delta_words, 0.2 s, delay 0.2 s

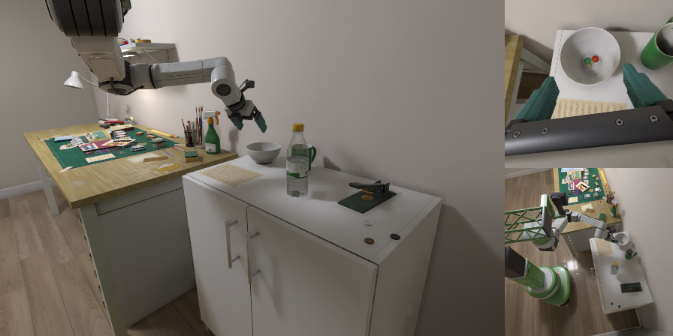R -10 207 1027, 36 74 56, 84 0 -54, 94. Camera 370, -1 34 94, 100 4 0

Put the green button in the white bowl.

done
